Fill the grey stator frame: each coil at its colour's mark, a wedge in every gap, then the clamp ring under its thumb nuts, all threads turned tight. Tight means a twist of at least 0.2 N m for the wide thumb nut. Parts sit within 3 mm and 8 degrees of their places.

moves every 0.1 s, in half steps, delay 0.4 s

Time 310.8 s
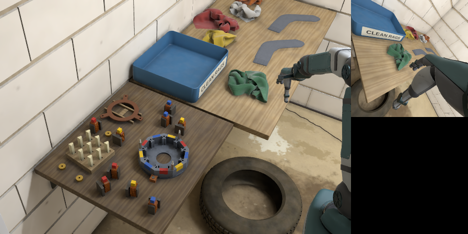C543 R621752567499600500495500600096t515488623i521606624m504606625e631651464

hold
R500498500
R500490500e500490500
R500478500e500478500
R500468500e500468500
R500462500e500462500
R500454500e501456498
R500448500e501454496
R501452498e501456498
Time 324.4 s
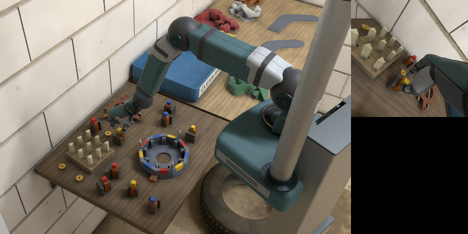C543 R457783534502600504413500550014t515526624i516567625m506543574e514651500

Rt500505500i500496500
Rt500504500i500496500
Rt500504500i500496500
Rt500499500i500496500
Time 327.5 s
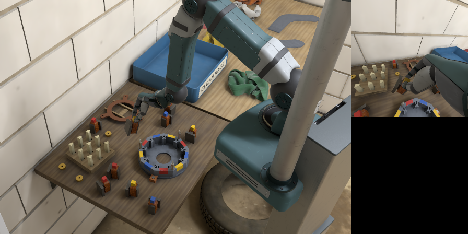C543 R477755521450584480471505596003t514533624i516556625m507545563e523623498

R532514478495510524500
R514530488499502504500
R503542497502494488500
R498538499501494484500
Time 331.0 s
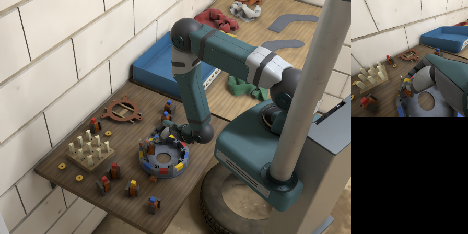C543 R491772510425564486489508599003t515533624i516556625m507545563e516653503

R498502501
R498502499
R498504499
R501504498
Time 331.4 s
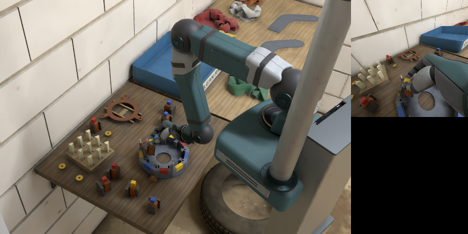C543 R491773511425564486489508599003t515533624i516556625m507545563e516654504

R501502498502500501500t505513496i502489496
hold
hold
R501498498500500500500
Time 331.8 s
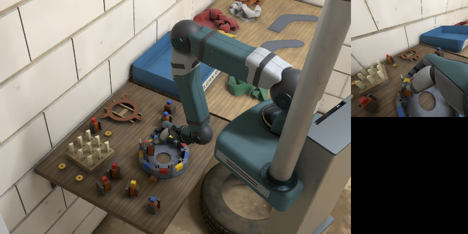C543 R490774511425564486489508599003t515533624i516556625m507545563e516655503

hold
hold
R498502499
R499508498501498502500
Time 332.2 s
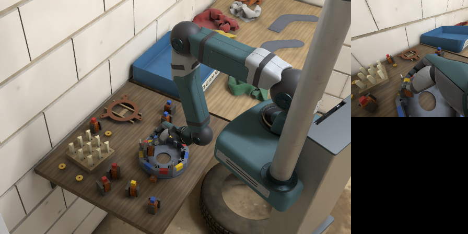C543 R490774511425564486488507599003t515533624i516556625m507545563e516656503

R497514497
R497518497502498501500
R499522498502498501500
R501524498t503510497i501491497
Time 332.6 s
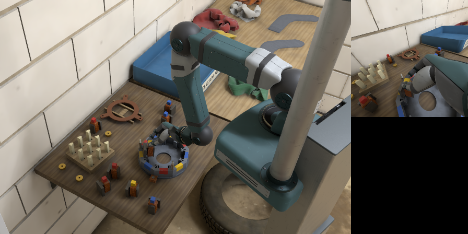C543 R490775510425564486488507599003t515533624i516556625m507545563e516656503

R500522500501500502500t501503499i500497499
R500516500t500499500i500501500
Rt500497500i500503500
Rt500495500i500505500
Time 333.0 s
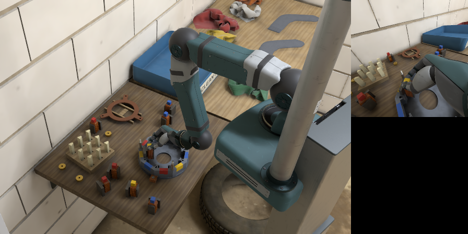C543 R490779510424564486487505599003t515533624i516557625m507545563e515661503

Rt500494500i499508500m500498503
Rt500498500m500498505
Ri499504500m500499508
R495490496504496495500t500499500i500502500
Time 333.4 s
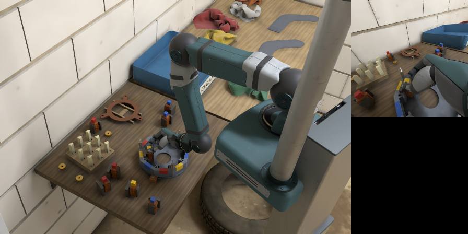C543 R489782510424563487487504599006t515531624i516559625m507545563e515665503

R483464488510484486500t500499500m500500504
R463450476521468473500m500500502
R441462461534446456500m500500502
R425486450545430447500
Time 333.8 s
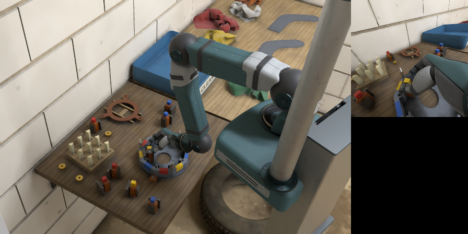C543 R489782510424563487486504599012t515527624i515566626m507543569e515665503

R417506444548420445500m499501502
R416514439547416447500
R417508435546412451500
R426500440542418458500
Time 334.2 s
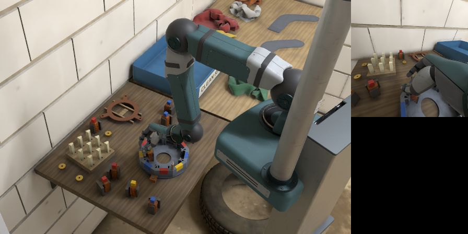C543 R481775504446582482458493590014t515526624i515567626m507543573e513651497

R445496454532436470500
R467498469520460481500
R486500485509482492500
R495500494
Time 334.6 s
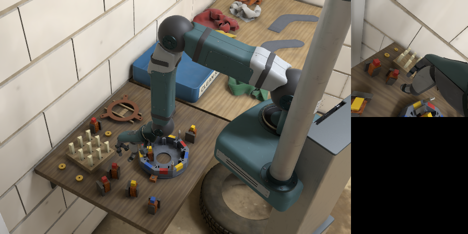C543 R466778492489599495411493545014t515526624i515567626m506544574e508641484

hold
hold
R501500498500500500500
hold
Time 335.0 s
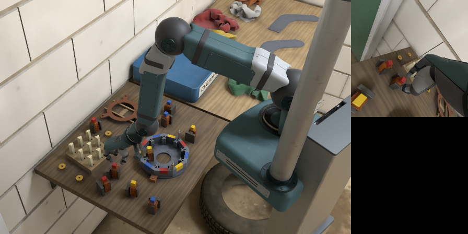C543 R460777488501600506402500521014t515526624i515567626m506544574e506639477

hold
R492506506502498499500
R484512510504496499500
R488522507
R495528503
R500526500
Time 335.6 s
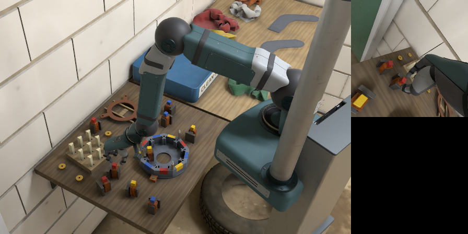C543 R460777487501600506402500521014t515526624i515567626m506544574e506639477

R500518500
R500510500
hold
hold
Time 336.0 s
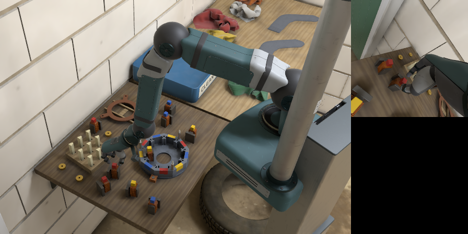C543 R458782489501600507402500519014t515526624i515567626m506544574e505643477

Rt500504500i500495500
hold
Rt500504500i500494500
Rt500504500i500494500
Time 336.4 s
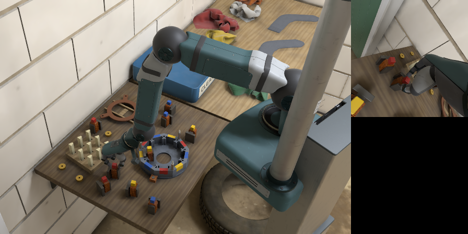C543 R458784489501600508402500519014t515526624i515567626m506544574e504646477

Ri501494500
Rt500503500i500498499
Rt500501500i501496499
Rt500506498i501492497m500500499
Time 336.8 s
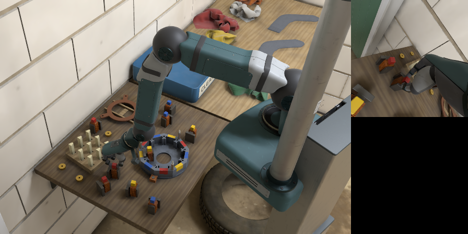C543 R458784489501600508402500519008t515530624i516562626m506544574e504646477

Rt501510497i502487496m500500497
Rt501512496i502486495
Rm500500497
Rt501512496m500500497
R500498500m500500497
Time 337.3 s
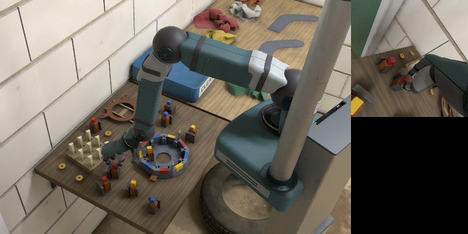C543 R458784489501600508402500519004t515532624i516559626m506544574e504646477

Rm500500497
hold
Rm500500497
hold
hold
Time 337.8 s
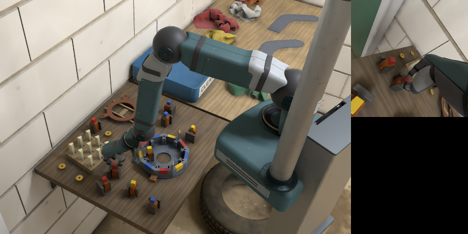C543 R458784489501600508402500519004t515532624i516558625m506544569e504646477

Rm500500497
R500498500
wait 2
R500482500
R500464500
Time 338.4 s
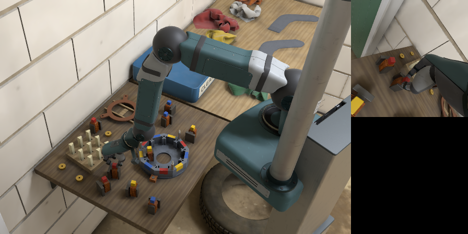C543 R458784489501600508402500519004t515532624i516558625m506545565e504646477

R500438500
R501416498
R502404501
R507406506501500498500
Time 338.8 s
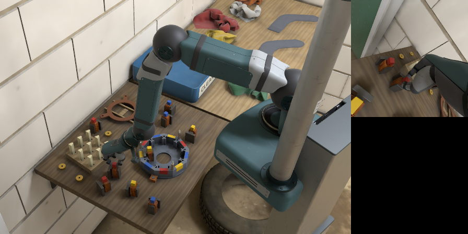C543 R458782489501600508402500519004t515532624i516558625m506545564e505644477

R524410526500506494500
R544418549497512491500
R565442570495520488500
R575468583494524486500
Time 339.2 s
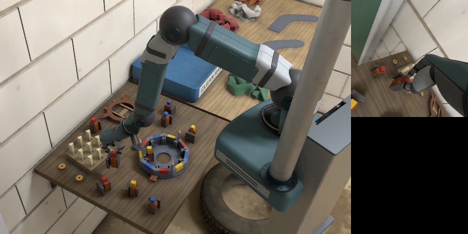C543 R458765489501600508402499519004t515533624i516558625m506545564e509630476

R581488591493524483500
R580498593493524483500
R573514583494522486500
R561530569495520490500
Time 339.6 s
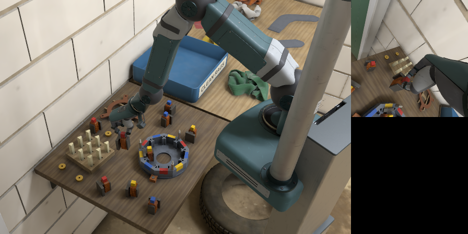C543 R468751499508600505404506529004t515533624i516558625m506545564e518614480

R537548543496512493500
R516554522
R506544508
R503530503
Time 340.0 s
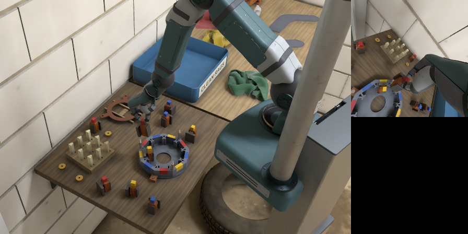C543 R484752516519598498412518544004t515533624i516558625m506545564e526612490

R502522501
R502520501
R500518500
R499512502
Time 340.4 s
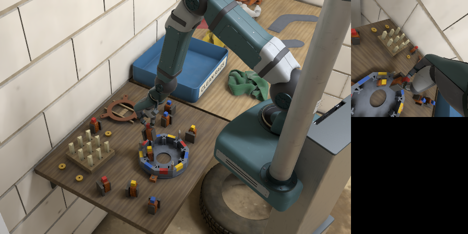C543 R487762520521598496414521547004t515533624i516558625m506545564e524620497

hold
hold
hold
hold
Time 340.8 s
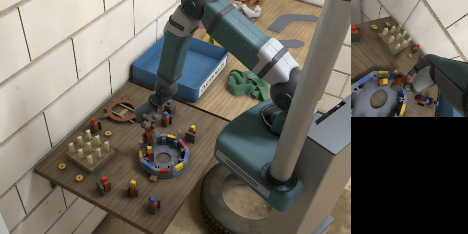C543 R487767520521598496414521547004t515533624i516558625m506545564e522624498

hold
R502506501500502500500
R504512501500504500500
R503514503
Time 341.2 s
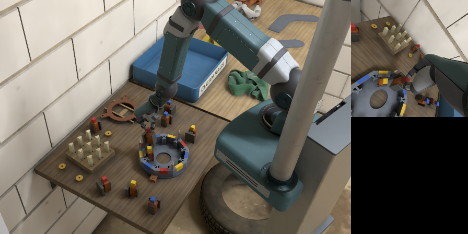C543 R487767520521598496414521547004t515533624i516558625m506545564e522625498

R501510502
R502506501500500500500
hold
Rt502512496m500501499
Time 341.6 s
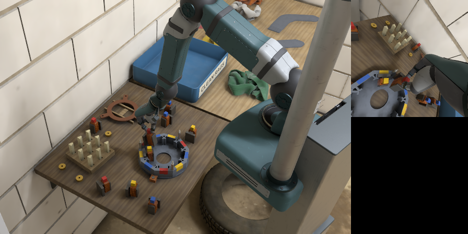C543 R488769520521598495415521548004t515533624i516558625m506545564e522626499

hold
hold
hold
hold
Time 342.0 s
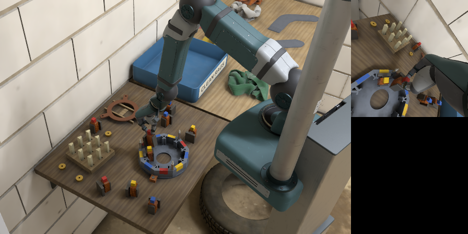C543 R488771521521598495415521548004t515533624i516558625m506545564e521628500

R500498500
R498500499
hold
R499500498
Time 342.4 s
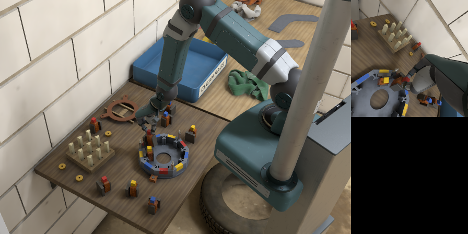C543 R488771521521598495415521548004t516533624i516558625m506546563e521628500

R501502498
R500502500
R497502503
hold
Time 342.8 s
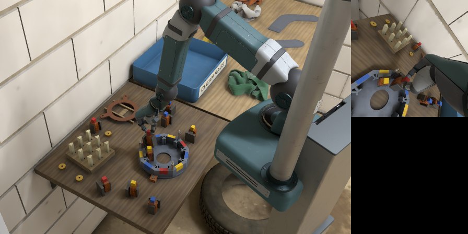C543 R488771521521598495415521548004t516533624i516558625m506546563e521628500

R495500503
R495502503
hold
R500502500
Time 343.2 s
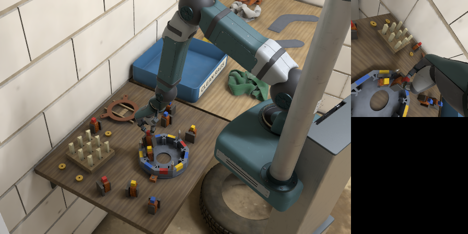C543 R487772521521598495415521548004t516533624i516558625m506546563e521629500

R502502499501500502500
R505504497503500505500
R505502497505500506500
hold
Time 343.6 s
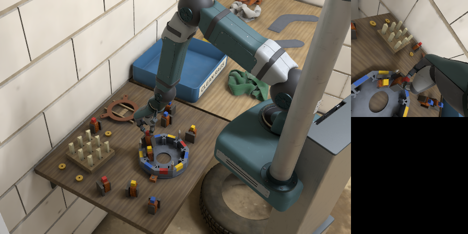C543 R487773521521598495415521548004t516533624i516558625m506546563e520630500

hold
hold
hold
hold
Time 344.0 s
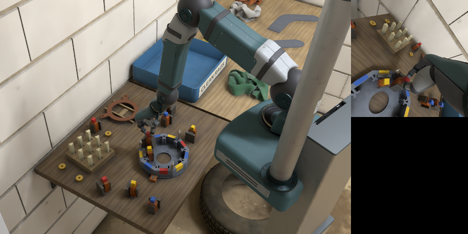C543 R487774521518598497414517548004t516533624i516558625m506546563e520631500

R500500500
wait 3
R507504496503500505500
R513510491505500510500
R515516492509500513500
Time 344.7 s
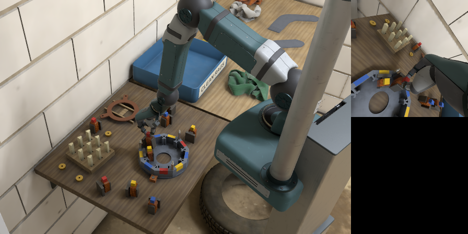C543 R487774521518598497414517548004t516533624i516558625m506546563e520631500

R512520493511500514500
R510524495511500514500
R507528496509500513500t501510497i501491497
R505522497507500511500t500503499i500497499
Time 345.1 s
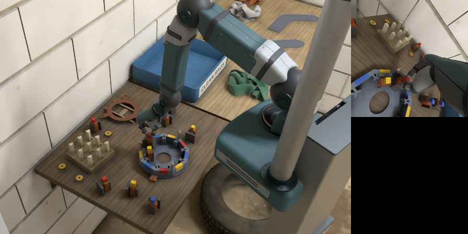C543 R488775520515599500414513549004t516532624i516558625m506546563e520632500

R502514499506500508500t500499500i500501500
R502506499t500497500i500503500
Rt500496500i500504500
hold
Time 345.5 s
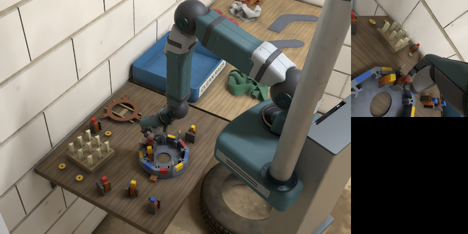C543 R490780519505600507413501549004t516532624i516558625m506546563e518639502

Rt500499500i499503500m500500501
R499496502t500499500i500505500m500501503
R502480509502500501500i500504500m500499505
R506468521504498499500i500503500m500498508
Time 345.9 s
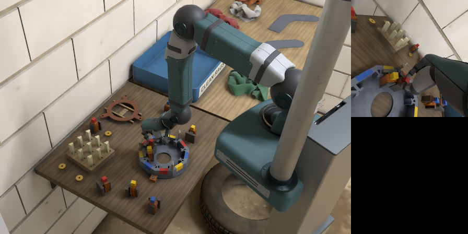C543 R490782519501600509413497549009t516529624i516561625m506546563e517642502

R518474551514496496500t500499501m500499505
R529490584523492492500m500501503
R537500607530490490500m500500502
R540502617533488487500m500500502
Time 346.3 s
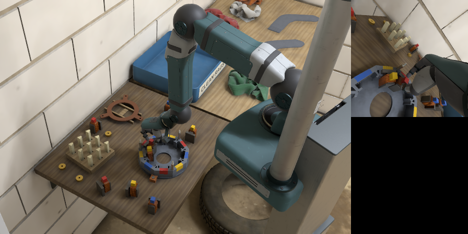C543 R490781520501600510413496549013t516528624i516566625m506546565e518641502

R543502620534488485500m500500502
R545500622534488483500m500500502
R543502622533488481500
R541504615531488480500
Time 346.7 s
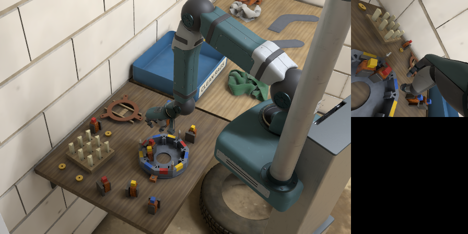C543 R495778536505597525410494544014t515527625i516567625m506545571e524640510

R532502589524490484500m500499501
R522500557516494488500
R512500529
hold
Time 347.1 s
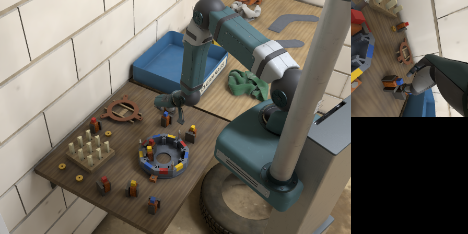C543 R504778561513587548406495534014t515527625i516567625m506544573e533644519

R501500502502500501500
hold
hold
hold
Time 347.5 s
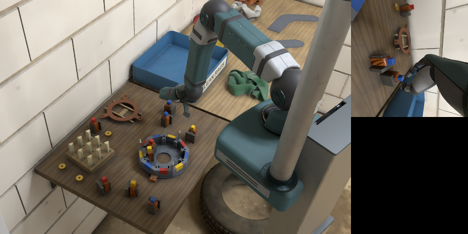C543 R509778575518579559404500529014t515527625i516567625m506543574e538648524

R496498507489508503500
R491498516477518508500
R487498523471524512500
R487504523471526512500
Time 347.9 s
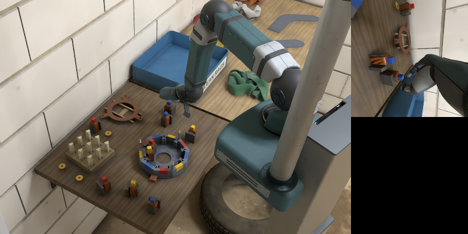C543 R509778576518578560404499529014t515527625i516567625m506543574e538648524

R491516516481518509500
R496528505
R500528500
R500522500t500506500i500495500
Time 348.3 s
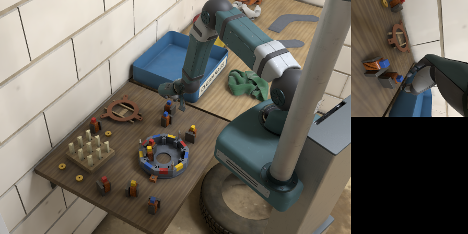C543 R507778579520588544409499542014t515527625i516567625m506543574e539646524

hold
Rt500506500i500495500
Rt500506500i500495500
Rt499501499i500495500
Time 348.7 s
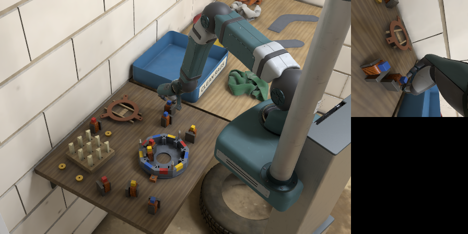C543 R506783580520591537412500547014t515527625i516567625m506543574e539650525

R498500499t500500499i501494500
Rt500506498i500497499
Rt501512497i501494497m500500498
Rt502518495i502490496m500500497
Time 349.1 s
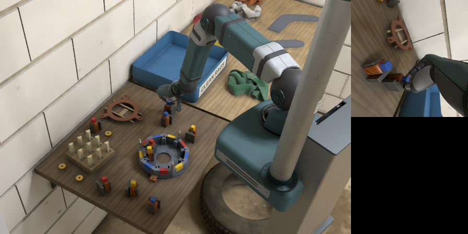C543 R506784580520591538412500547005t515532625i516561626m506543574e539652525

Ri502488495m500500497
Ri502487496m500500497
Rm500500497
Rm500500497
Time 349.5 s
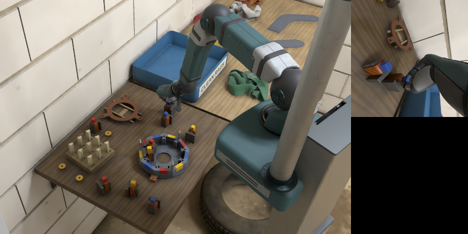C543 R506784580520591538412500547003t515533624i516560625m506543573e539652525

Rm500500497
hold
R502498501498502499500m500500497
R502488501493508504500
R501478502487518509500m500500497
R504478507476534518500
